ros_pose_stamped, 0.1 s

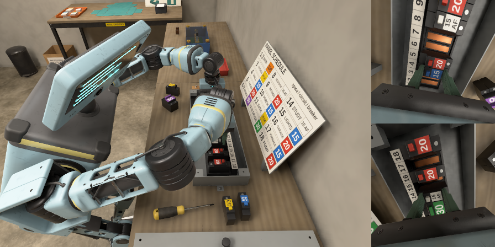R 583 -27 933, 1 0 -100, -99 15 -1, 43. L 619 225 932, 1 0 -100, -99 14 -1, 43. Base. Camera 393 -580 1565, 9 73 -68, 99 -15 -2
right_pose: {position: {x: 0.5833, y: -0.0270, z: 0.9327}, orientation: {x: -0.653, y: 0.757, z: -0.003, w: 0.003}}
right_gripper: {position: 0.0432}
left_pose: {position: {x: 0.6192, y: 0.2250, z: 0.9324}, orientation: {x: -0.657, y: 0.754, z: -0.002, w: 0.004}}
left_gripper: {position: 0.0431}
base: {forward: 0.0000, left: 0.0000, turn_left: 0.000}

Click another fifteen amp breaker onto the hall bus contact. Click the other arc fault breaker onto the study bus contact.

right_pose: {position: {x: 0.5828, y: -0.0277, z: 0.9327}, orientation: {x: -0.653, y: 0.757, z: 0.001, w: -0.002}}
right_gripper: {position: 0.0652}
left_pose: {position: {x: 0.6185, y: 0.2243, z: 0.9324}, orientation: {x: -0.657, y: 0.754, z: -0.002, w: 0.004}}
left_gripper: {position: 0.0651}
base: {forward: 0.0001, left: 0.0001, turn_left: 0.000}
